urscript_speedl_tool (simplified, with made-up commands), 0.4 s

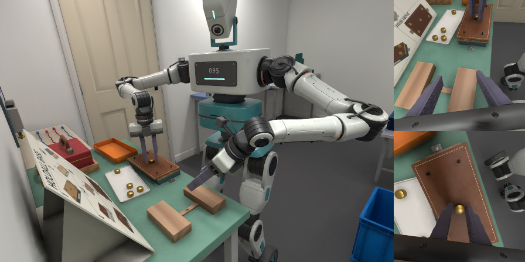R -223 415 814, 0 100 0, 98 0 20, 30. L -21 379 588, -62 71 35, 49 0 87, 76. Base. Camera 1281, -2 34 94, 100 7 0

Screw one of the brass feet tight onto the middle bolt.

right: speedl(in_tool([0.001, 0.001, 0.000, 0.00, 0.00, 0.43]), a=5)
right: rq_move(255)
left: speedl(in_tool([0.000, 0.000, 0.000, 0.00, 0.00, 0.00]), a=5)
left: rq_move(103)
set_base([0.000, 0.000, 0.000])
